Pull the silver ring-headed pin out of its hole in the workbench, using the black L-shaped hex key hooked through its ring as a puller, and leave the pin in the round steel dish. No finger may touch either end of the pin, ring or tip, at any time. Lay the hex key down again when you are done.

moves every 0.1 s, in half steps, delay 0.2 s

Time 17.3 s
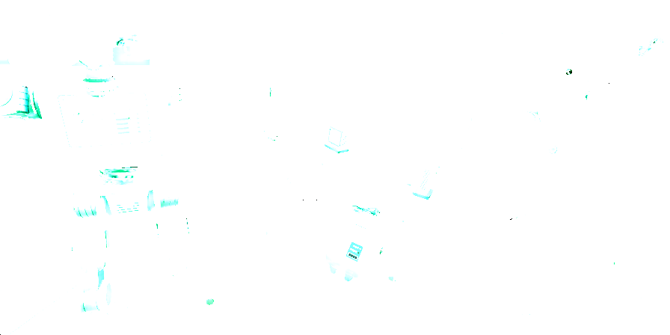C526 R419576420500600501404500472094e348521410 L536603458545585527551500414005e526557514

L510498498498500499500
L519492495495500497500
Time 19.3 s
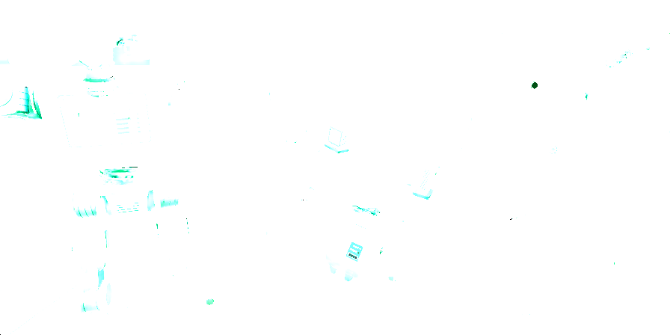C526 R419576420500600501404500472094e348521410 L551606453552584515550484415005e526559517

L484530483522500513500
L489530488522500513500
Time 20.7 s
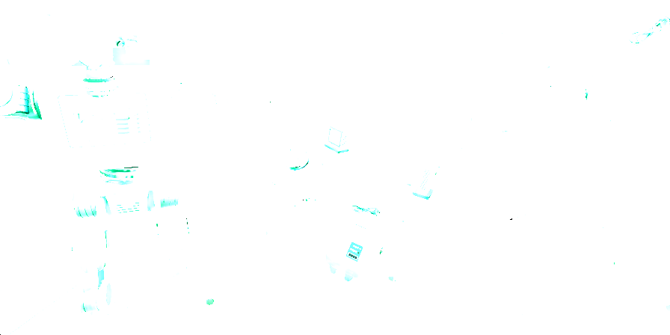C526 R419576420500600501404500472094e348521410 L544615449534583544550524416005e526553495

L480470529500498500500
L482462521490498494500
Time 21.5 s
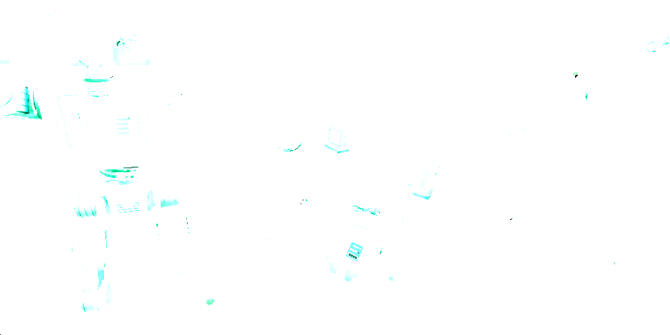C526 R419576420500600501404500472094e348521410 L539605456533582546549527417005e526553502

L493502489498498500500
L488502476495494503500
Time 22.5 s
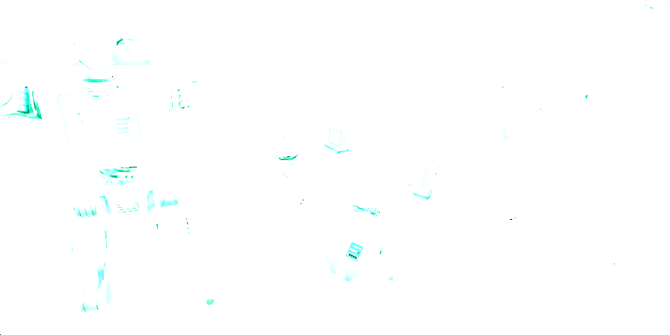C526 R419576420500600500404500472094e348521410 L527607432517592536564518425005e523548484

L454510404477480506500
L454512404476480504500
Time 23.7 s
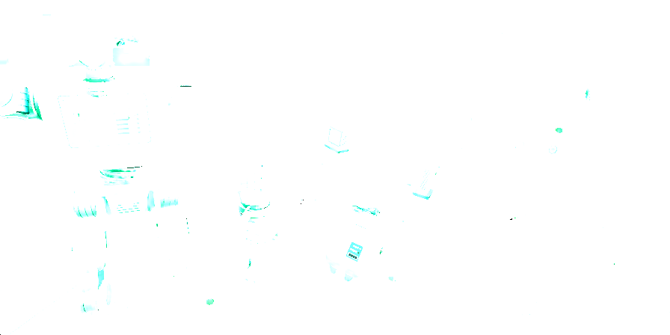C526 R419576420500600501404500472094e348521410 L502623380499600500586501449005e504557451

L500510500
hold
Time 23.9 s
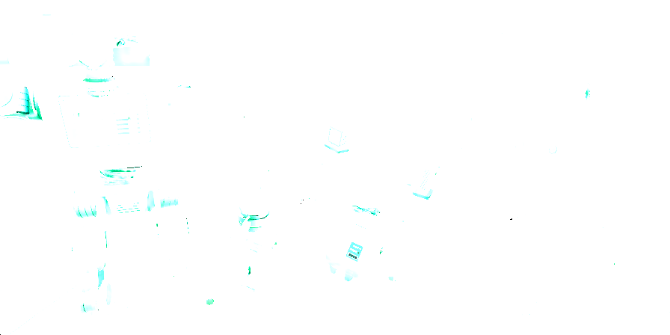C526 R419576420500600501404500472094e348521410 L502628380500600500586500449005e504560451

hold
hold
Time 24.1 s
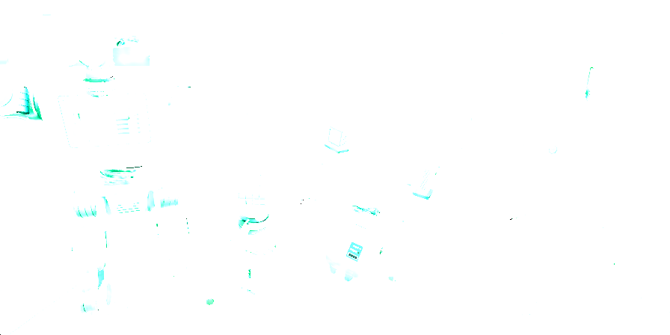C526 R419576420500600501404500472094e348521410 L502629380500600500586500449016e503560451

hold
L500492500
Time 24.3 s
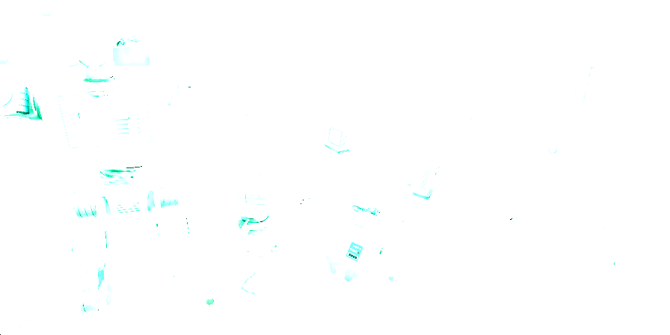C526 R419576420500600501404500472094e348521410 L502629380500600500586500449036e503560451

L500478500
L500456500
L500438500500500500540
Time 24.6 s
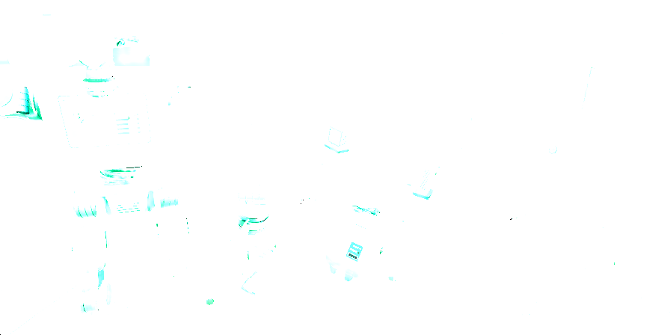C526 R419576420500600501404500472094e348521410 L502629380500600500586500449036e503560451

L500422498500500500540
L500414498500498502540
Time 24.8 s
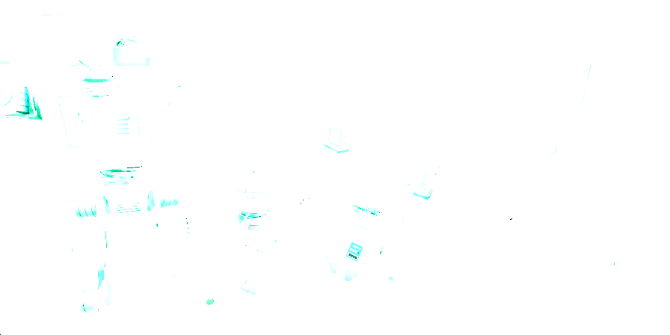C526 R419576420500600501404500472094e348521410 L502625380500600500586500449036e504558452

L500416500500498502540
L500430500500500500540
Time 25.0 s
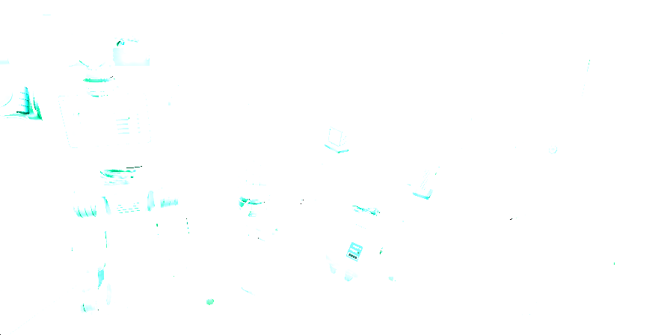C526 R419576420500600501404500472094e348521410 L502616380500600500586500448036e504554452

L500452500500500500525
L500470498
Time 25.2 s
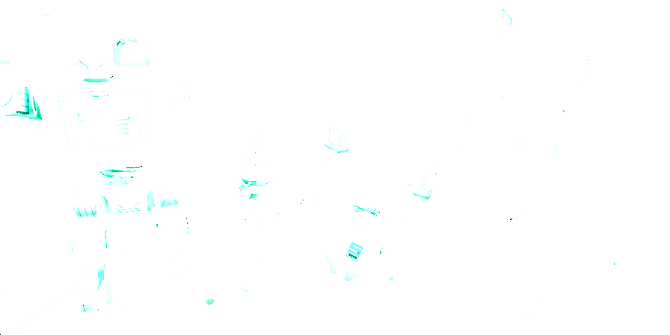C526 R419576420500600501404500472094e348521410 L502607380500600500586500449069e504550453

L500488500
L500496500
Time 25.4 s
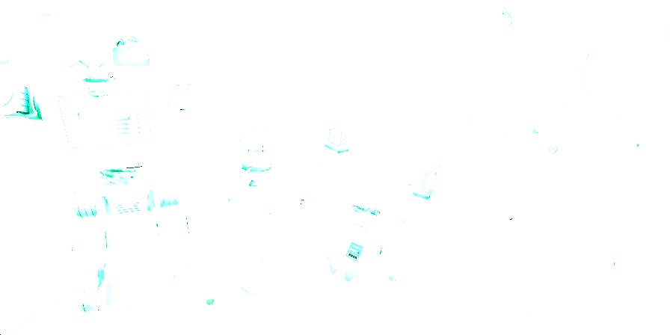C526 R419576420500600501404500472094e348521410 L502601380500600500586500449076e503548453

hold
hold
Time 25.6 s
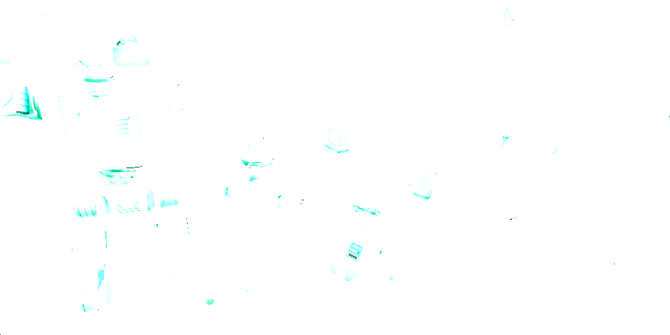C526 R419576420500600501404500472094e348521410 L502599380500600500586500449094e503547453

hold
hold
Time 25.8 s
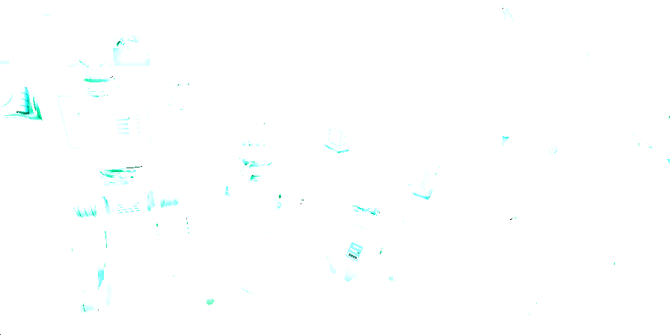C526 R419576420500600501404500472094e348521410 L502599380500600500586500449094e503547453

hold
hold
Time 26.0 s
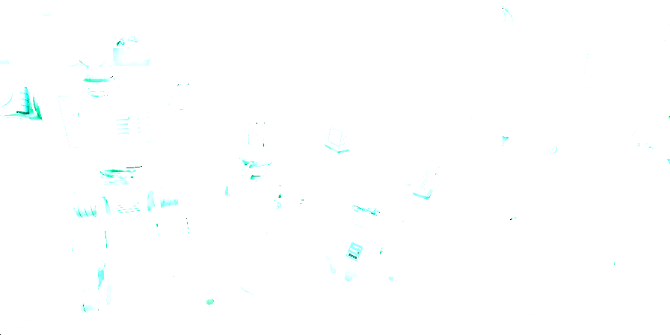C526 R419576420500600501404500472094e348521410 L502599380500600500586500449094e503547453

hold
hold
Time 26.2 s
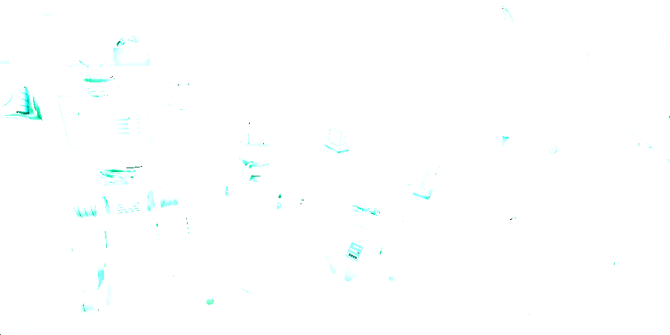C526 R419576420500600501404500472094e348521410 L502599380500600500586500449094e503547453

hold
hold
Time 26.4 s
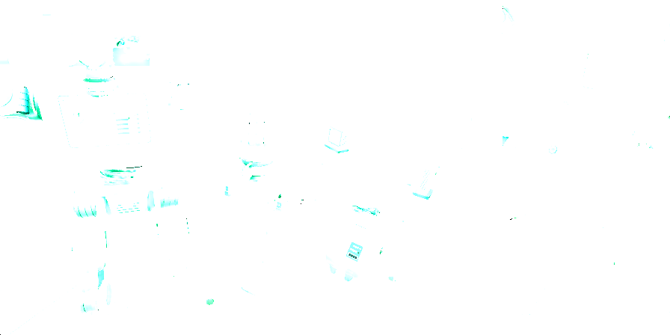C526 R419576420500600501404500472094e348521410 L502599380500600500586500449094e503547453

done
